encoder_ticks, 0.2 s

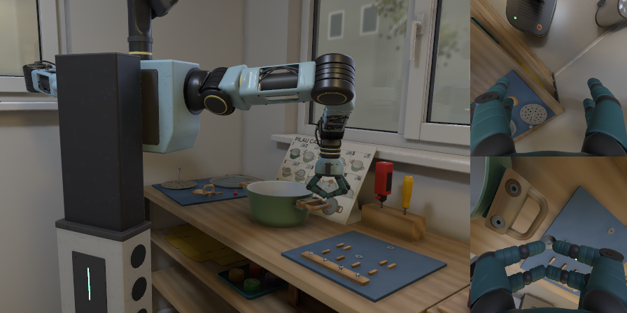R joints 41 101 -65 115 -92 65 -80, 336 -461 129, 0 0 -100, 11 -99 0, 8, tips 19 -12 109, 19 12 109, -19 2 105, -19 -10 106. L joints 135 80 -124 132 -78 93 158, 349 286 289, -1 0 -100, -30 95 0, 112, tips 19 66 131, 19 -66 131, -19 -66 131, -19 66 131. Torso joints 741. Base. Camera -799 -678 446, 89 42 -16, 42 -91 1
2517,3195,1308,3352,997,2793,1137,8,19,-12,109,19,12,109,-19,2,105,-19,-10,106,3579,2953,638,3546,1165,3104,3842,112,19,66,131,19,-66,131,-19,-66,131,-19,66,131,741,0,0,2048

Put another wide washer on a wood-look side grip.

2531,3068,1359,3314,942,2881,1054,0,19,-5,105,19,2,102,-19,0,104,-19,-8,104,3580,2955,638,3546,1165,3105,3842,112,19,66,131,19,-66,131,-19,-66,131,-19,66,131,741,0,0,2048
